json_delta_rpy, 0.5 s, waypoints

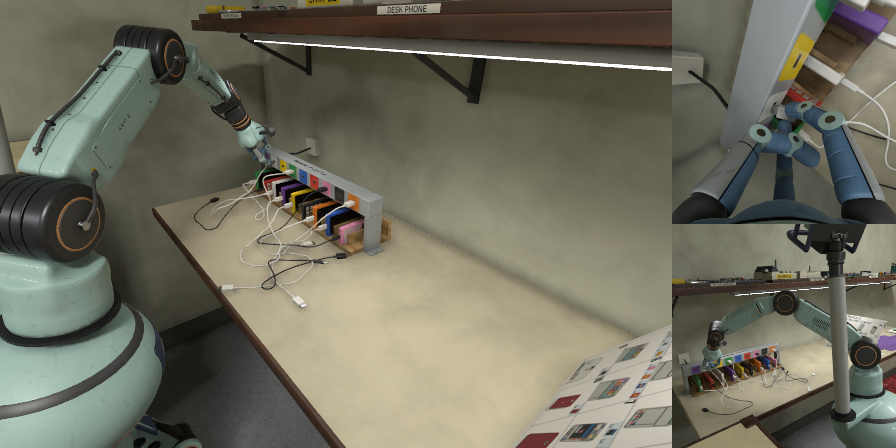R 584 445 139, 52 6 -85, -85 7 -51, 20, tips 0 29 103, 13 2 147, -10 7 147. Base. Camera 7 -655 536, 55 70 -46, 79 -62 1

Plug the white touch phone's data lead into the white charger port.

{"arm": {"position": {"x": -15.6, "y": -0.5, "z": 0.0}, "rotation": {"roll": 0.6, "pitch": -0.4, "yaw": 0.0}, "grip": 0.03, "thumb": {"thumb_x": 0.0, "thumb_y": 0.8, "thumb_z": -0.2}, "index": {"index_x": -15.8, "index_y": -1.3, "index_z": -7.6}, "middle": {"middle_x": 13.1, "middle_y": -6.3, "middle_z": -7.5}}, "base": {"forward": 0.0, "left": 0.1, "turn_left": 0.0}}
